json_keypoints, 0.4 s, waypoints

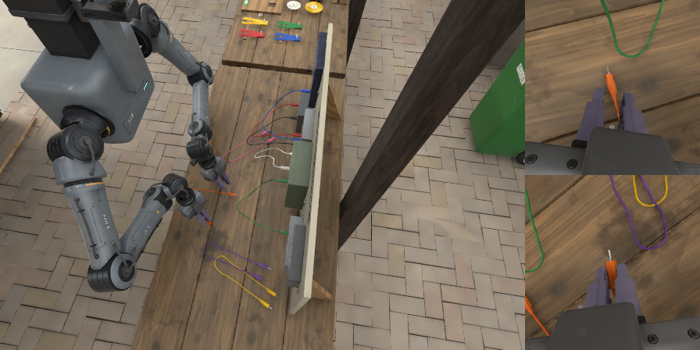R 298 -226 90, 44 -23 -87, -47 -88 0, 11. L 337 -57 73, 45 -22 -87, -43 -90 0, 21. Base. Camera 580 -614 1242, -7 47 -88, 99 15 0
{"right": {"points": [245.3, -198.5, 193.8, 305.3, -212.5, 89.6, 290.5, -240.2, 89.5]}, "left": {"points": [283.0, -30.8, 177.0, 328.4, -75.1, 73.2, 346.0, -38.5, 73.2]}, "base": [0.0, 0.0, 0.000]}

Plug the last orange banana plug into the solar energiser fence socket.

{"right": {"points": [245.2, -198.5, 193.6, 302.5, -217.3, 89.4, 292.9, -235.2, 89.3]}, "left": {"points": [294.7, -63.8, 144.8, 353.2, -88.4, 40.9, 356.1, -47.9, 40.9]}, "base": [0.1, -0.1, 0.000]}
